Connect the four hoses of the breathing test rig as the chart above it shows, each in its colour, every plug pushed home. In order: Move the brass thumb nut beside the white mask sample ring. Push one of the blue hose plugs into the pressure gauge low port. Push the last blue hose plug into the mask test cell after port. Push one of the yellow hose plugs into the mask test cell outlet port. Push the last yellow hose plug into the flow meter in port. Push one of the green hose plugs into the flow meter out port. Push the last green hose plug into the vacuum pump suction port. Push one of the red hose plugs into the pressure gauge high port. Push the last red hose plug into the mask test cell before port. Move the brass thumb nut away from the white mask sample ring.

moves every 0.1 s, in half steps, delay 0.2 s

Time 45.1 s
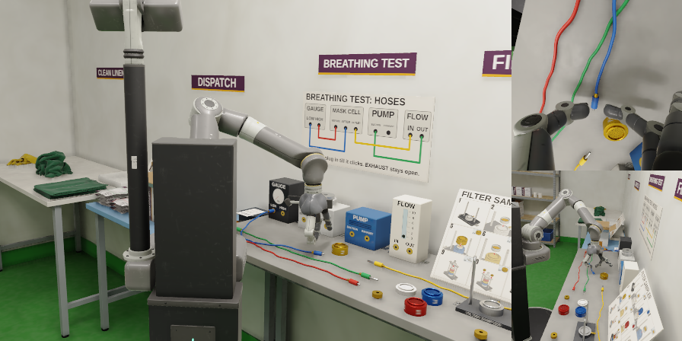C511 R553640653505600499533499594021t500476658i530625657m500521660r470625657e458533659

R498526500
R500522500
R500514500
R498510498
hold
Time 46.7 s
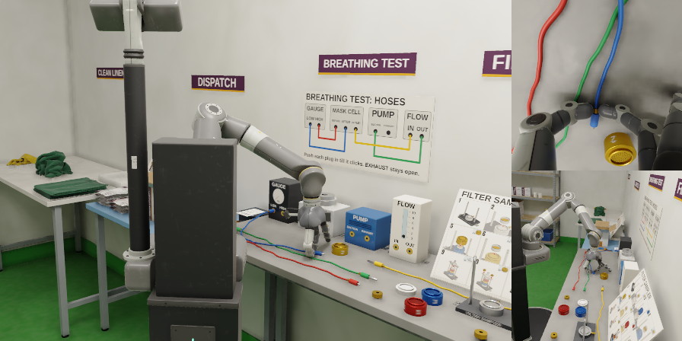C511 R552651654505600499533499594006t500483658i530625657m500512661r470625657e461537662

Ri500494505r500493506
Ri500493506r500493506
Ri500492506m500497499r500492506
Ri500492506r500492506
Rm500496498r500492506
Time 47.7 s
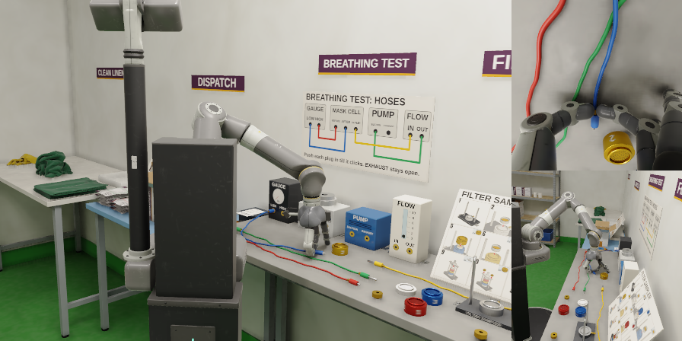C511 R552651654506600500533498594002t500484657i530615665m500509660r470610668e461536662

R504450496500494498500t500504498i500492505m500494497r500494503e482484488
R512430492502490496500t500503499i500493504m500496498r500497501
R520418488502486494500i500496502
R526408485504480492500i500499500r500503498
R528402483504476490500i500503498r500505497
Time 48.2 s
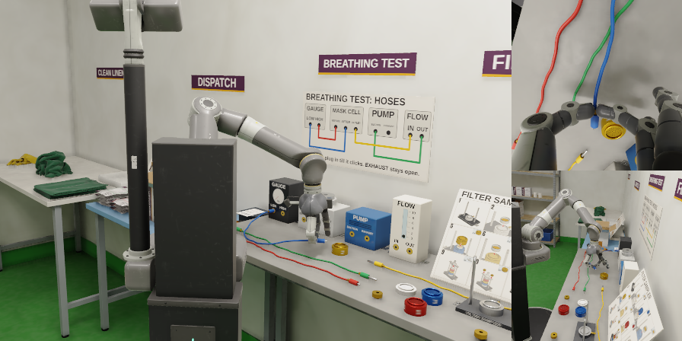C511 R554637653508600501528496596001t500484658i530602673m500509660r470599674e457532658

R530402483504474490500i500506497r500506497
R528412491506474490500i500507496r500507497
R522432500506472490500i500506496r500506497
R508460520506470488500i500504497r500504497
R495492542506470488500i500503498r500503498
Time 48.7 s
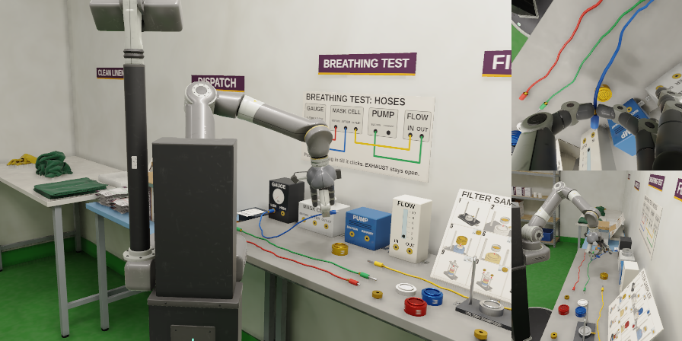C511 R561612649516598510504489599001t500484658i530607670m500509660r470608670e455520647

R483520560506468490500i500503499
R477540576506466492500
R472550583504466494500
R470554585502466498500i500501499
R470552585498466502500i500503497
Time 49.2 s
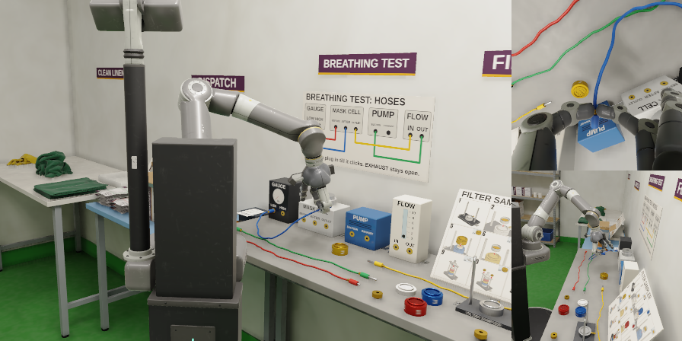C511 R558615665520596521472485595001t500484658i530613667m500509660r470612667e451518644

R472552585494466506500i500503498
R472550583492466510500i500499500r500500499
R474548580488468512500
R479546572488472512500i500499500
R481546562490476512500i500499500r500501500e531544539
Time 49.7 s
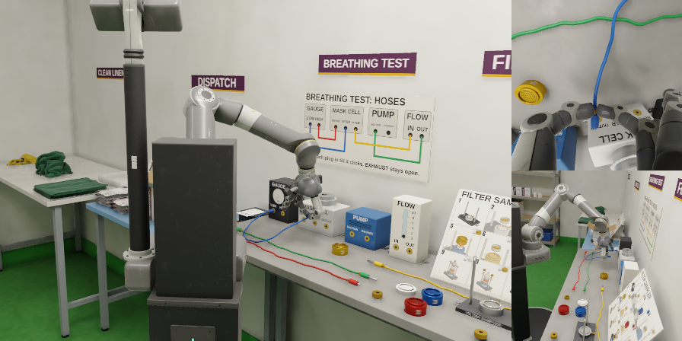C511 R550629688508598520443488582002t500484658i530613666m500509660r470611667e455524651

R487542548492480510500
R493536532494488506500
R496526518498494504500
R498516508i500499501r500499501
R502510500i500497503r500497502
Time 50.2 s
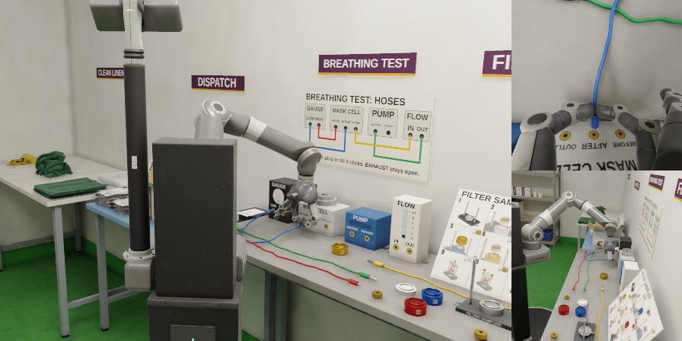C511 R547640701497599511431490571002t500484658i530611667m500509660r470612667e463535660

Ri500496503
Ri500493504r500497502
Rr500497502
Ri500495503r500497502
hold
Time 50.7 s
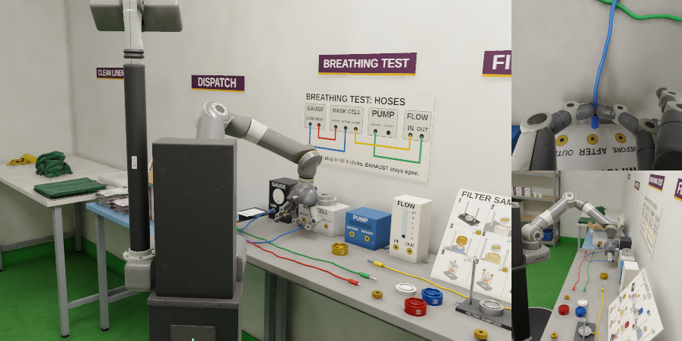C511 R547643702496599511430489571002t500484658i530607670m500509660r470609669e464536661

hold
R504500504498500500500r500498501
R510502508
R516502512498500502500m500496498
R518502514498502504500i500501499
R518502514498502502500i500502499
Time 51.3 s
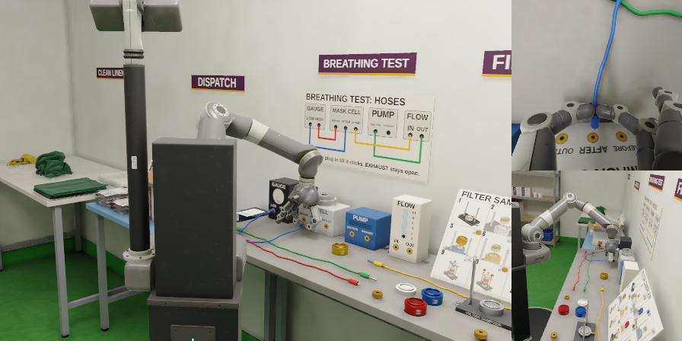C511 R548643703496599510430490571002t500484658i530602673m500509660r470605672e465537662

R514502512498500502500i500503498
R512500510
R510498510i500502499r500501499
R508498508502494498500
R508498510504490494500
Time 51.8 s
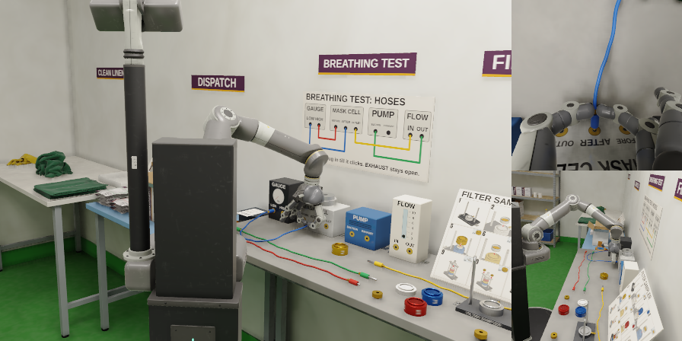C511 R552643706494599509431490571002t500484658i530604671m500509660r470605672e471540664

R510498512504492496500i500499501m500495497r500499500
R512496516504496498500t500504498i500498501r500498501
R516496518
R518494522m500495497
R516496520t500505497i500498501m500494497r500498501
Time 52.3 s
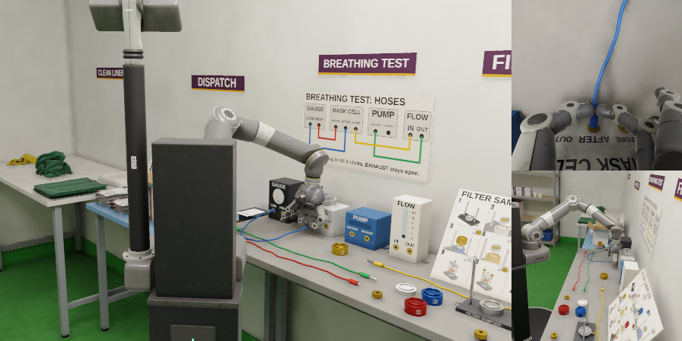C511 R553643707495599510427490567001t500484659i530604672m500508660r470604671e471541664

R520494522t500506497i500497502m500493497r500496502
Ri500495503m500493496r500495503
Ri500495503r500494503
hold
R516494520
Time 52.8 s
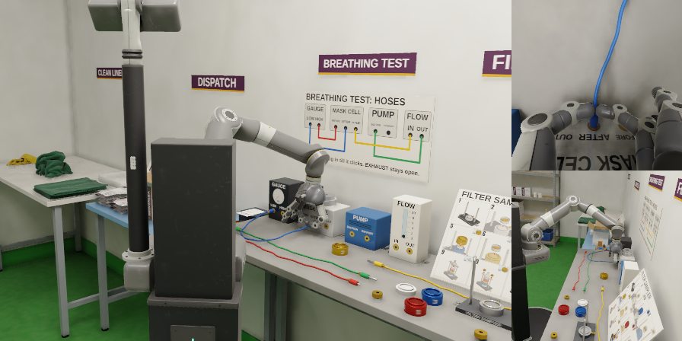C511 R554643708495599510427490567001t500484659i530600674m500509660r470600674e473541664

R512496516i500498500m500492496r500497501
R508496512
R504496508i500498500
R500498504
R498498500
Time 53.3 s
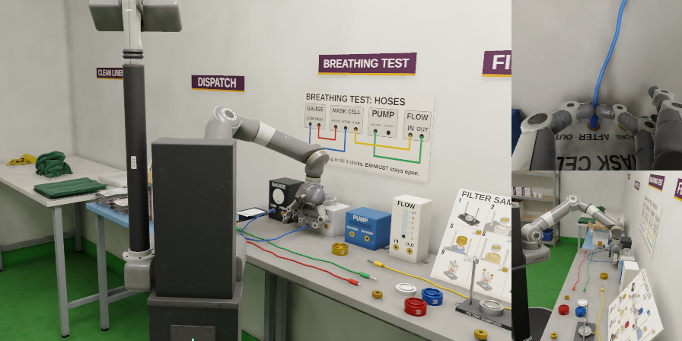C511 R554643708496599510427490568001t500484659i530596675m500508660r470595676e472541664

R496500498
R496500498
Ri500499501m500493496
Rt500506497m500492496
hold
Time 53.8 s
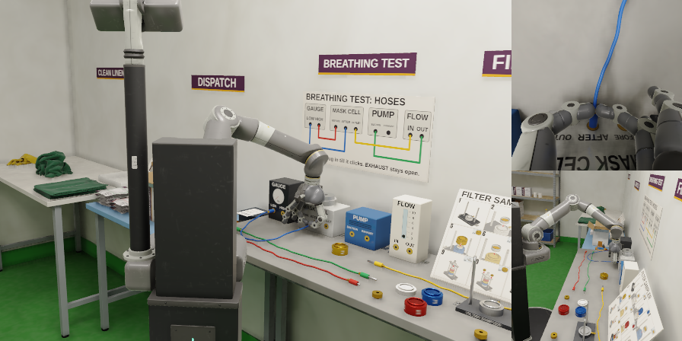C511 R553643708496599511427490567000t500485658i530595676m500508660r470595676e471540664

Ri500501500
R498500500t500502498i500508496m500497497r500508497
R500500500t500496499i500519490m500506499r500520489
Rt500492500i500522486m500512500r500523486
Rt500492501i500520486m500513501r500518488
Rt500494500i500512490m500509501r500513490
Ri500510491m500503500
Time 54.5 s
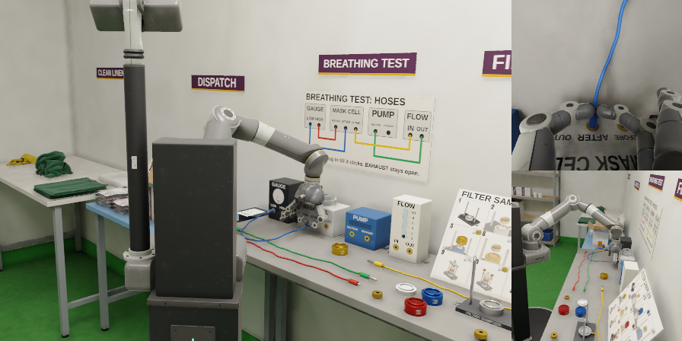C511 R553643708496599511427490567007t500482658i530612667m500513659r470611667e471540664

R500494500t500499500i500505496
R498486498i500505496r500502498
R498476492500498498500
R498468486502496496500i500502498
R502466476504492494500i500502498
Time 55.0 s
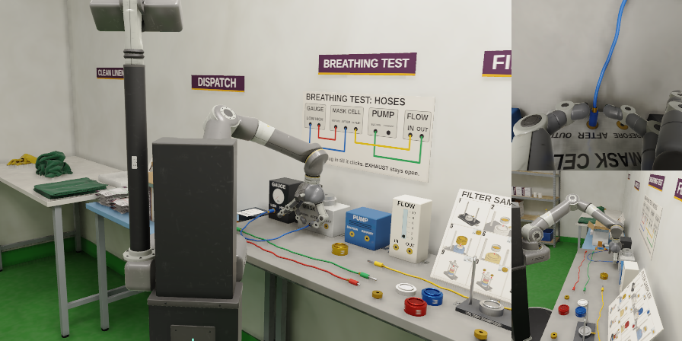C511 R553642708496599511427490567021t500477658i530622660m500521660r470623659e470539663

R511468466506488492500r500503497
R521476456508482488500
R527482451510476482500
R531488447512474480500
R533488445512472480500e494476480
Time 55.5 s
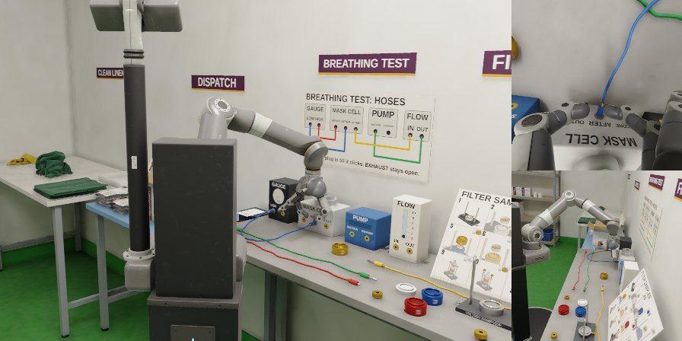C511 R555633700502599516420492559021t500477658i530623659m500521660r470622659e466532658

R537490443510472480500
R537492441506472480500
R537494439502470480500
R539494439500470480500
R541494439496472478500
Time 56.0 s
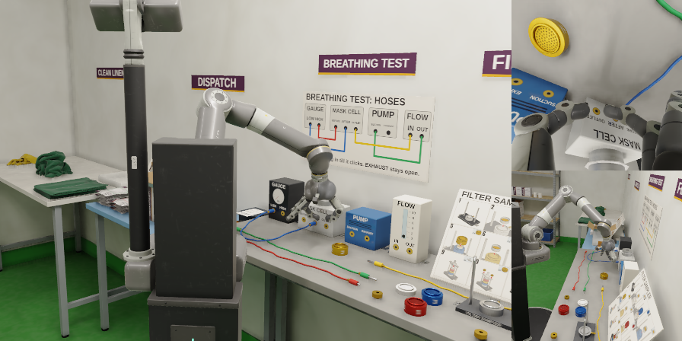C511 R565630685514595528406503535021t500477658i530623659m500521660r470622659e466525652

R541496437494472480500
R539500437490470484500
R543500437488470486500
R543500437486470490500
R543500437482470494500e542514509
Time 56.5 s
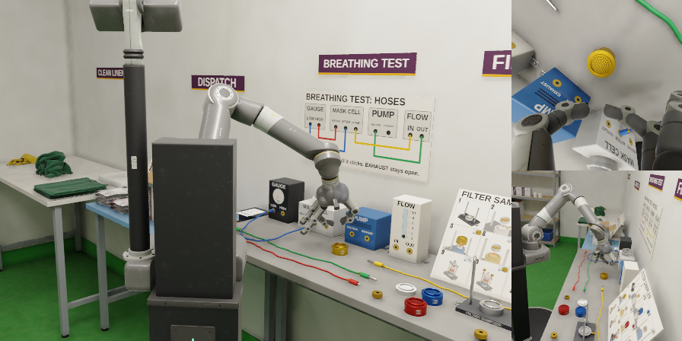C511 R575629670522593531402520510021t500477658i530623659m500521660r470622659e472521649

R543502437480470498500e546522513
R543504439480472500500e552522509
R543506441480472504500
R541510441482470508500
R541512445484472512500
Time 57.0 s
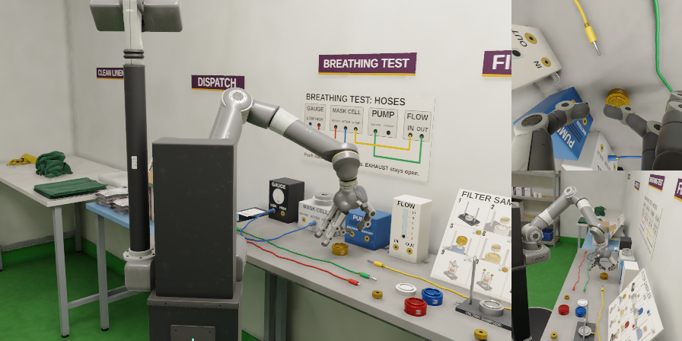C511 R588630650520596521407525474021t500477658i530623659m500521660r470622659e485525650

R541514445484472514500
R539516447486472516500
R539518449486474516500
R535514455488476516500
R527512463490480514500
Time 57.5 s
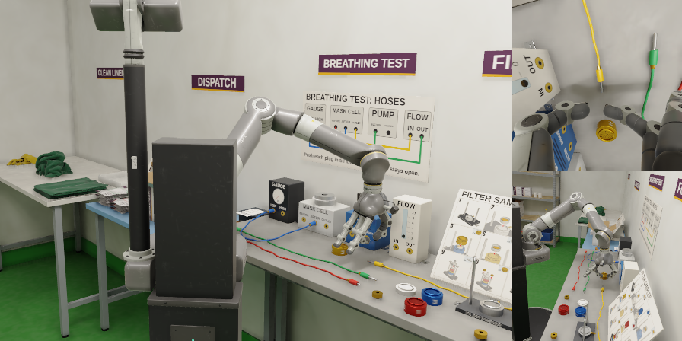C511 R598633636506599510415510448021t500477658i530623659m500521660r470622659e505532648

R519508472492486508500
R512506484496492504500
R504502492498496502500
hold
R500500500
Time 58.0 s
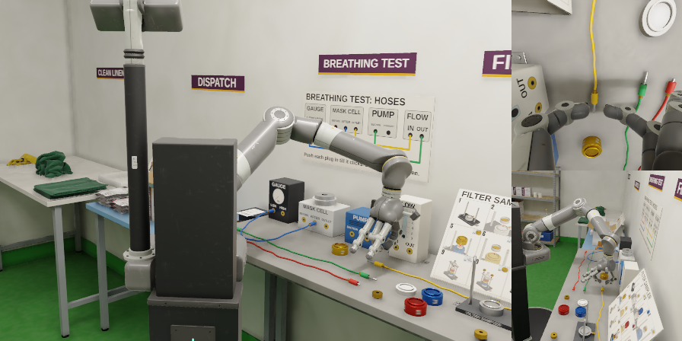C511 R605636625492600500426494433021t500477658i530623659m500521660r470622659e518539645

hold
hold
R500510498
R502522498
R502536498
R502544498500500502500
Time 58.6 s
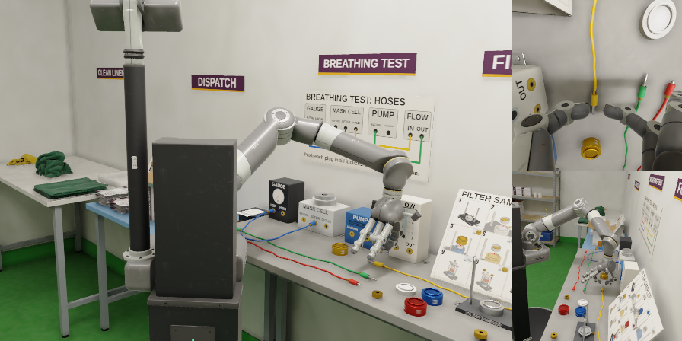C511 R606637624492600499427494432021t500477658i530623659m500521660r470622659e519540645

R502542500
R502532500
R500526500
R500520500
R500516498
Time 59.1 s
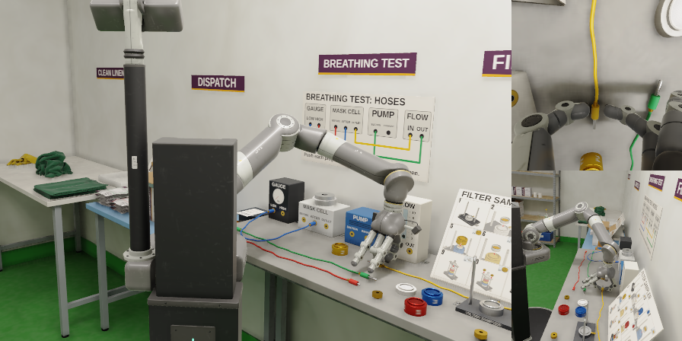C511 R606648624491600499427493432021t500477658i530623659m500521660r470622659e522545646

R498510498
R500504500
hold
Rt500504500i500502498m500496500r500502498
Rt500505500m500495500
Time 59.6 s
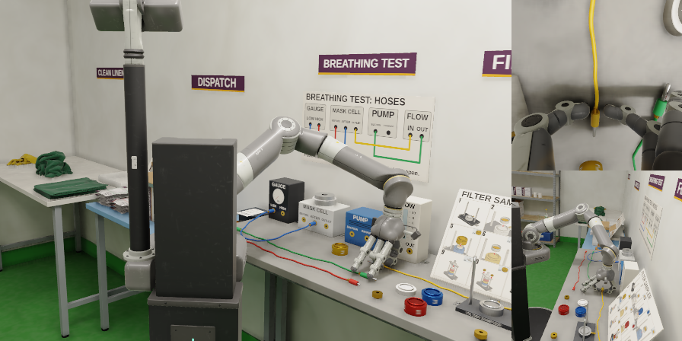C511 R606651624491600499427493432020t500477658i530623659m500521660r470622659e523547646

Rm500495500
Rt500504500m500495500r500503497
Rt500503500m500495500
Rt500503500m500495500
Rt500503500m500495500
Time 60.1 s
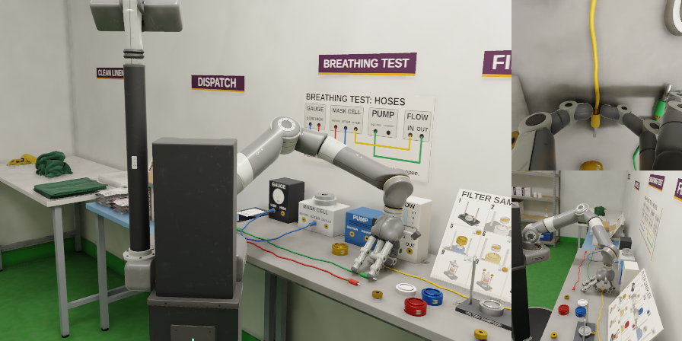C511 R606651624491600499427493432010t500482658i530622660m500515660r470621660e523547646

Rt500504500m500495500
Rt500500499m500498498
Rt500503498i500500499m500494496r500501499
Rt500505497i500495504m500491495r500496503
Ri500492506r500493505
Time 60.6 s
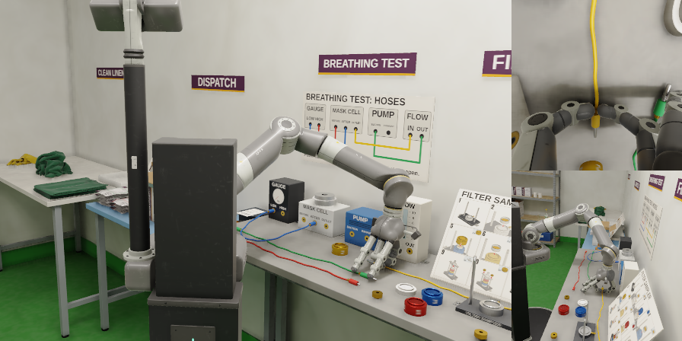C511 R606651624491600499427493432003t500484658i530622660m500511660r470621661e523547646

Ri500493505r500493505
Ri500495504r500495503
Rr500498502
R500502500500500498500i500499500
hold
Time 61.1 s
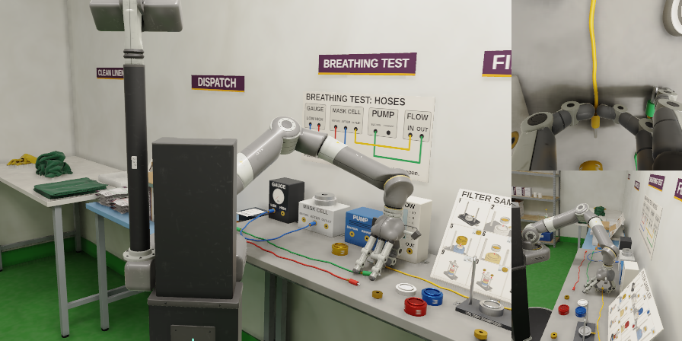C511 R606651624490600499427492432002t500485658i530609670m500510660r470609670e523547646

hold
R500502502r500498501
hold
Rr500497502
Rr500495503
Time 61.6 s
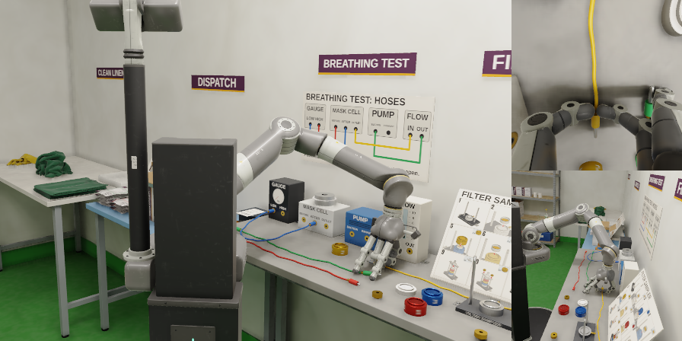C511 R606651624491600498427492432002t500485658i530607671m500510660r470609669e523547647

hold
hold
hold
Ri500501499r500496502
R502498500502500500500t500507496m500489494
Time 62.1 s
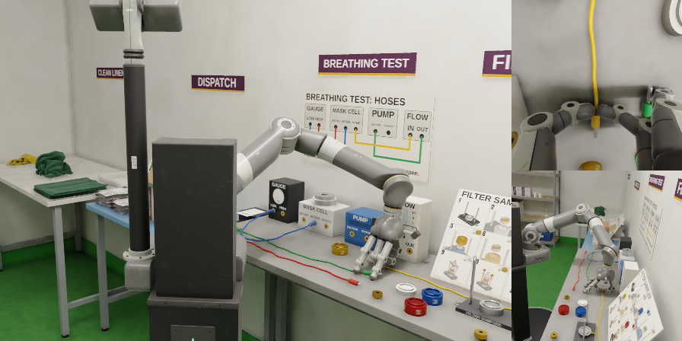C511 R606651624491600498427492432002t500485658i530607671m500510660r470606671e523547647

R502490500r500496502
R498478502502502498500r500495502
R490466506502502496500t500505498i500506496m500493496r500497501
R476456516504504492500t500503499i500510494m500495498r500501499
R461450527508508490500i500512492r500506496
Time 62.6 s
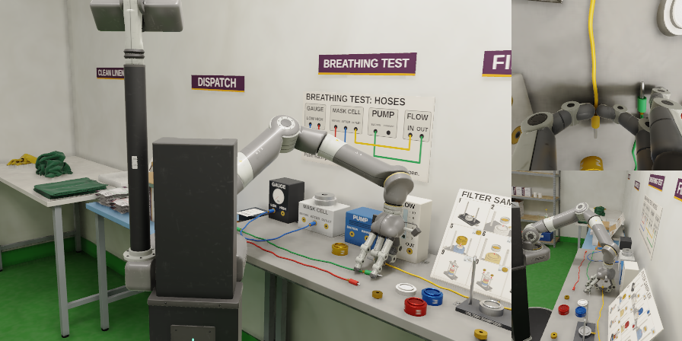C511 R606648624491600499426492433001t500485658i530602674m500509660r470600674e522546646

R441450539512512486500i500511492r500508495e414444514
R429454549514516482500
R423456553514516482500t500505497i500502498m500493496r500504498
R423460553516516482500i500497502r500501500e386432488
R425464551516516484500i500495504m500492495r500498502e390438476
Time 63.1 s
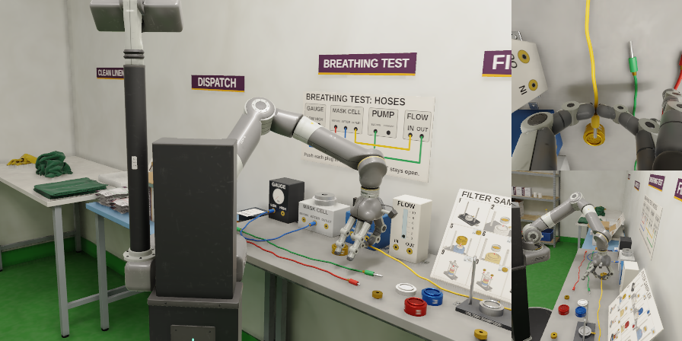C511 R592635634505599509419509442002t500485658i530615665m500510660r470607669e502532649

R427464549514514488500t500506497i500493504m500491495r500496503
R427464551514514492500i500496503m500490495r500495503
R425462553516514496500t500504498i500499500m500494497r500497501
R423460553518514498500i500499500m500495497r500502499
R425460555518514502500i500502498r500506497e417474460
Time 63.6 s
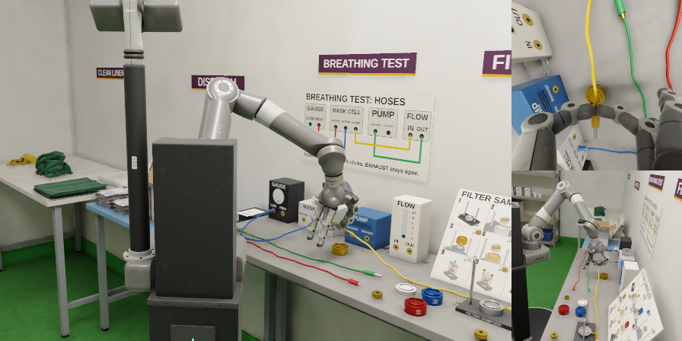C511 R572624649520595522414528457001t500485658i530609669m500509660r470604672e472516643

R425462555518514504500e417488470
R423462557518512506500e415494470
R419460558518512508500i500499501m500493496r500501499
R421458558514514510500t500505498i500497502m500492496r500501499
R421458558510514514500t500505497i500495503m500491495r500499500
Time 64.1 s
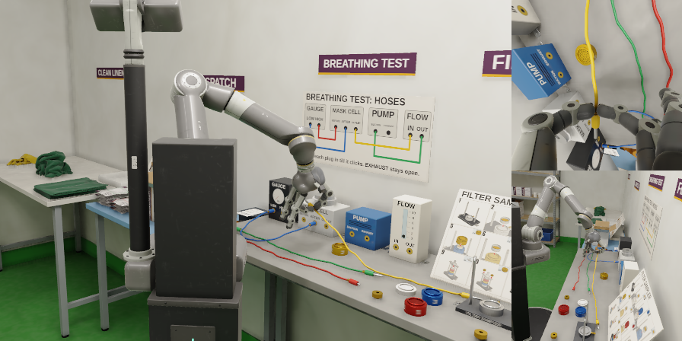C511 R550613665522591535409532474001t500485658i530610668m500510660r470610669e447511634

R421458560504512518500t500504498i500495503m500493496r500497502
R423458561502512522500t500503498i500499500m500494497r500498501
R425458559502514522500i500503498r500500499
R433464555500514522500i500505497r500503498
R449478547498516522500
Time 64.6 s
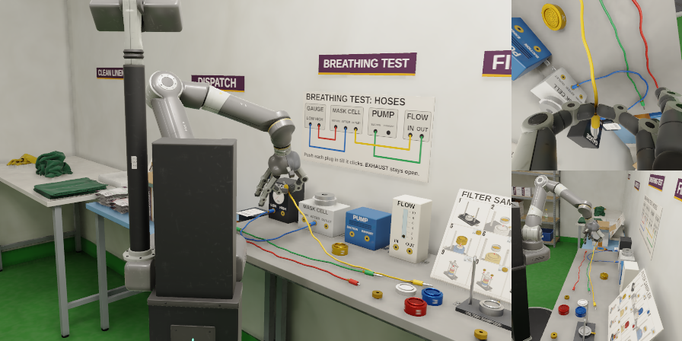C511 R530603679515591539403521488001t500485658i530605671m500510660r470608670e429512625

R475498538496520520500
R504522522494524518500i500502499r500501499
R526540510492528514500
R544554501490530514500
R554560497490532512500
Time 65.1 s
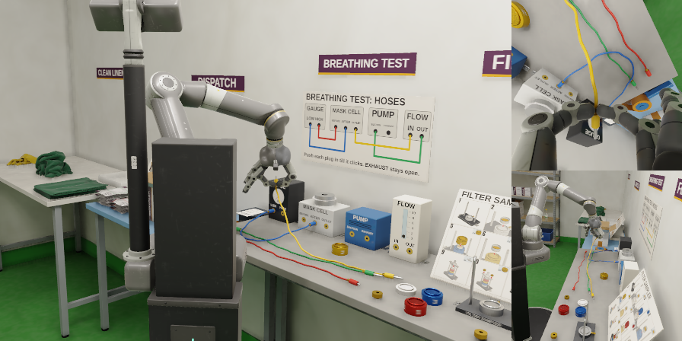C511 R520600690505594534400503507001t500485658i530611668m500510660r470611668e429513626

R558564495490534512500
R558564495490534512500
R558564495490534510500
R558564493490532510500
R556562493490532510500
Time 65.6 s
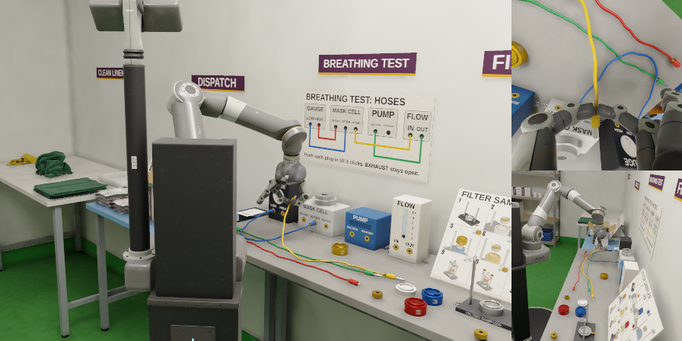C511 R535618689502597522409492541001t500485658i530612667m500510660r470611667e443519643

R554560495490532510500
R548560497492528510500e553548547
R538554497494522508500
R528544499496514504500
R516532500498508502500
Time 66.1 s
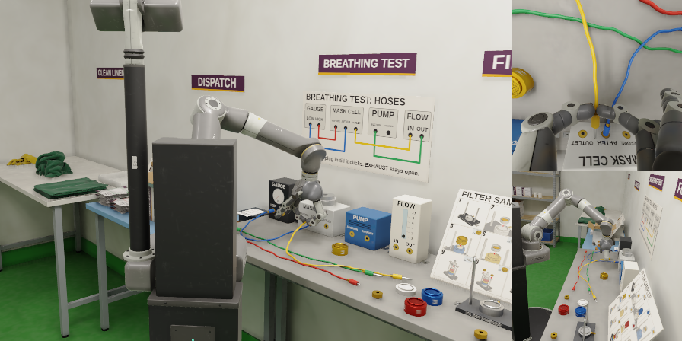C511 R550636688497599513426489566001t500485658i530612667m500510660r470611667e460532658

R506522502
R502512500
hold
R500500500
hold
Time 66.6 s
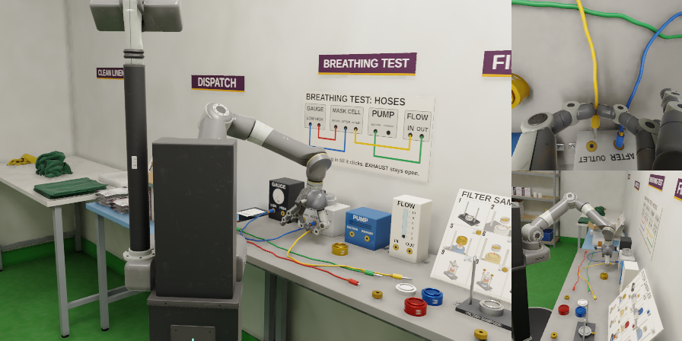C511 R553643688496599511430489570001t500485658i530612667m500510660r470611667e466537662

R500500500
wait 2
R504500504498502500500
R510502508498506500500
R516502514498508500500i500499500
R518502516498508502500r500499501
R516502514498506502500i500499501
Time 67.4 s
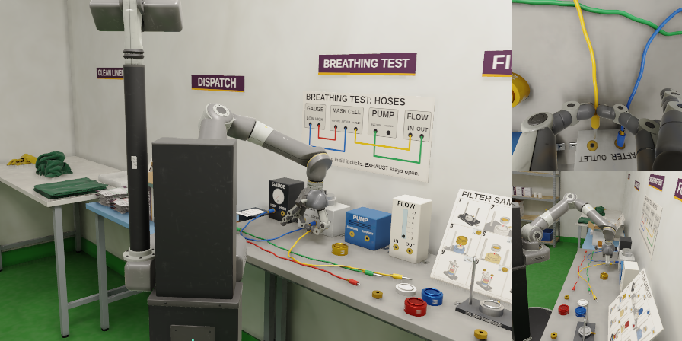C511 R554643689496599510431490572001t500485658i530612667m500510660r470611667e467538663

R514500512i500499501r500498501
R512500512500502500500r500498501
R510500510i500498501
R510500508502494498500r500499501
R508498506504488498500
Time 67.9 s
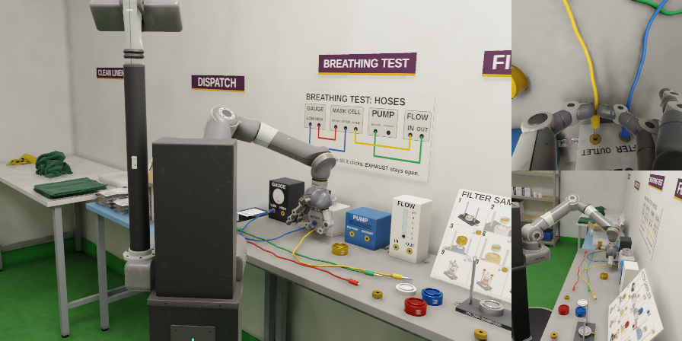C511 R558643693495599509435490575001t500485658i530610668m500510660r470609668e471541664

R508498508504486498500
R510498510502486496500
R512498512
R514498514t500504498i500498501r500498501
R514500512t500505497i500496503m500493496r500496502
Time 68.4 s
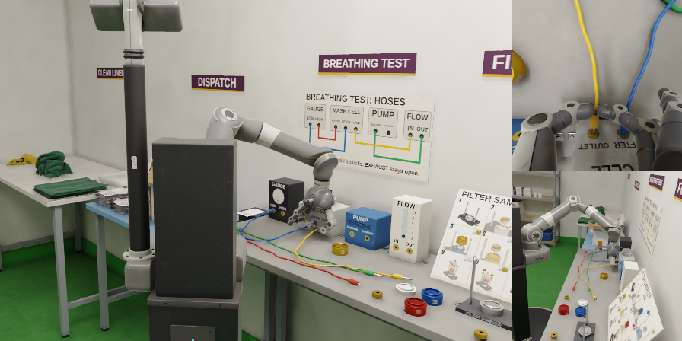C511 R560643694496599510428490568002t500485658i530609669m500510660r470608669e473541664

R514498514i500494504m500492496r500494504
R518496518t500506497i500492504r500493504
R520496520i500495503r500492504
R520498520i500495502
R516498516i500495502r500495502
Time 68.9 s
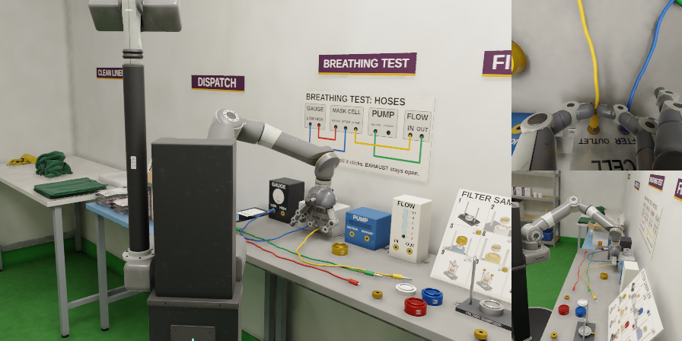C511 R562643696497599510427490568002t500484658i530603673m500510660r470603672e475543665

R514496516502500500500
R516498516
hold
hold
R512498514
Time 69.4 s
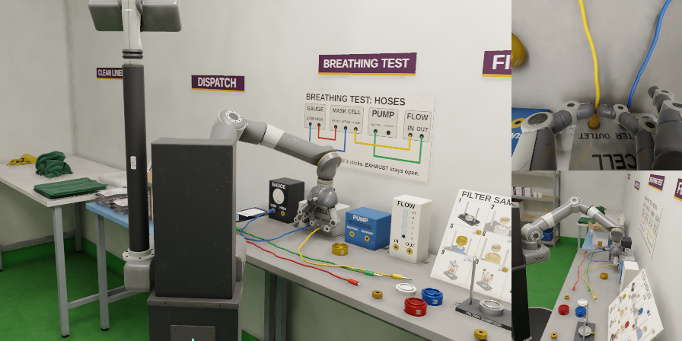C511 R564643698496599511427490567002t500485658i530596675m500510660r470596675e477543665

R508498510
R504498506
R500500500
R496500498
R494500496
Ri500499501m500491495r500499501
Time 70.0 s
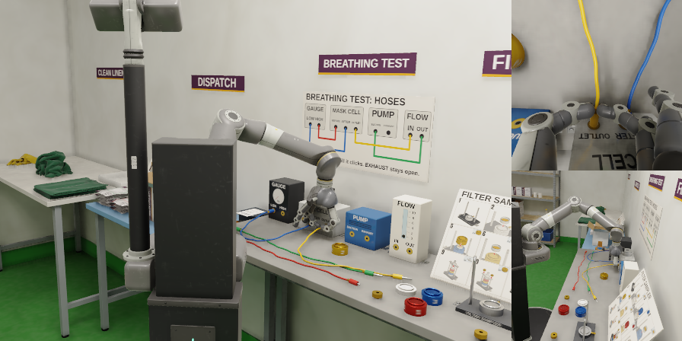C511 R564643698497599511427490568002t500485659i530596676m500510660r470596675e476543665

hold
Rt500504498i500502499m500495497r500502499
Ri500506497r500506497
Ri500509495r500509496
Ri500508496r500508496
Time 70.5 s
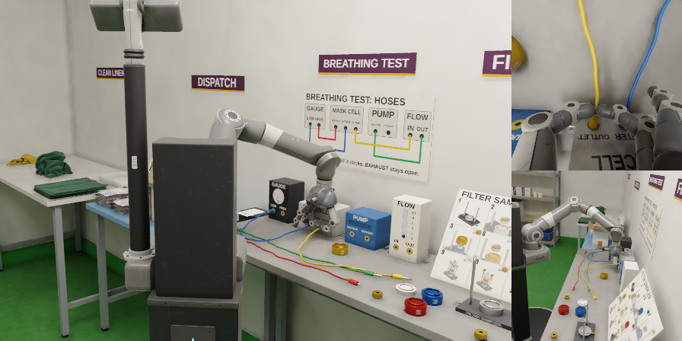C511 R563643697497599511427490568001t500485658i530595676m500509660r470595676e475542665

Rt500501498i500510494m500499498r500509494
Rt500496499i500516490m500506499r500514490
Rt500492500i500518487m500511500r500518488
Rt500492501i500514489m500511501r500516489
Rr500508493
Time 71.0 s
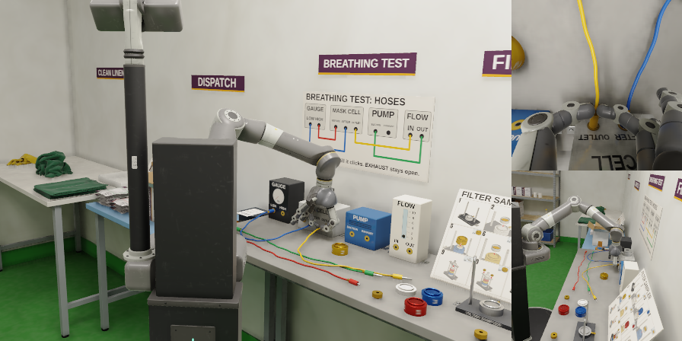C511 R563643697496599511427490568001t500485658i530607670m500510660r470607670e475542665

Ri500504497m500503500r500503497
Rt500499500r500501499
Rr500505496
hold
Rr500502498
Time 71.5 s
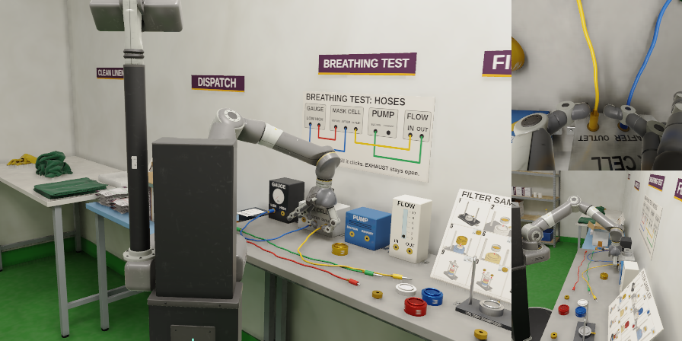C511 R563643697496599511427490568020t500477658i530625656m500521660r470621661e475542665

hold
hold
R500494500
R498486496
R496474490
R498468484502504498500
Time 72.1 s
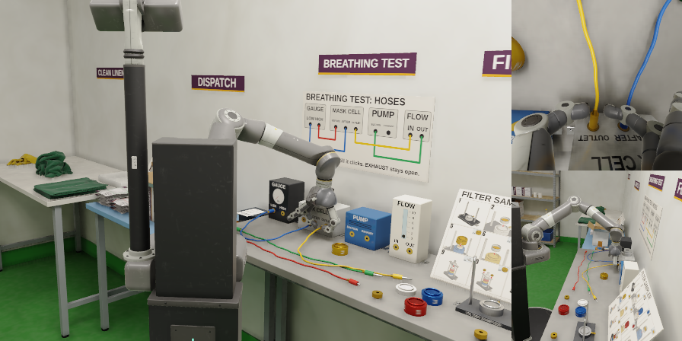C511 R563643697496599511427490568021t500477658i530625657m500521660r470624657e475542665

R505466472506508494500
R511468458510512490500
R519474446514518486500e468474483
R527482439516522482500e468478485
R531486433518524480500e474478484
